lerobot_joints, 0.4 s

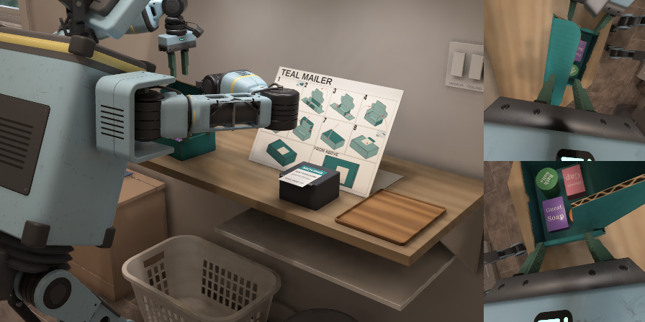R joints 110 36 -90 107 88 -56 -7, 497 -34 75, 12 52 -85, 97 -23 0, 76. L joints 127 16 -80 75 97 -105 -41, 554 74 244, 0 -1 -100, -98 21 0, 34. Torso joints 407. Base. Camera -896 -1200 738, 75 54 -38, 58 -82 -2
{"right_j1.pos": 109.9, "right_j2.pos": 35.8, "right_j3.pos": -90.0, "right_j4.pos": 107.0, "right_j5.pos": 87.5, "right_j6.pos": -56.1, "right_j7.pos": -6.7, "right_grip.pos": 69, "left_j1.pos": 127.4, "left_j2.pos": 16.5, "left_j3.pos": -79.6, "left_j4.pos": 74.9, "left_j5.pos": 97.1, "left_j6.pos": -105.0, "left_j7.pos": -41.5, "left_grip.pos": 31, "t1.pos": 406.6, "forward.pos": 0.0, "left.pos": 0.0, "turn_left.pos": 0.0}

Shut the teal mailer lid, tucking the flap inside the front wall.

{"right_j1.pos": 109.1, "right_j2.pos": 34.7, "right_j3.pos": -91.2, "right_j4.pos": 105.8, "right_j5.pos": 86.4, "right_j6.pos": -56.3, "right_j7.pos": -6.6, "right_grip.pos": 70, "left_j1.pos": 128.2, "left_j2.pos": 9.6, "left_j3.pos": -81.6, "left_j4.pos": 59.0, "left_j5.pos": 95.2, "left_j6.pos": -104.2, "left_j7.pos": -51.3, "left_grip.pos": 60, "t1.pos": 406.3, "forward.pos": 0.0, "left.pos": -0.1, "turn_left.pos": 0.0}
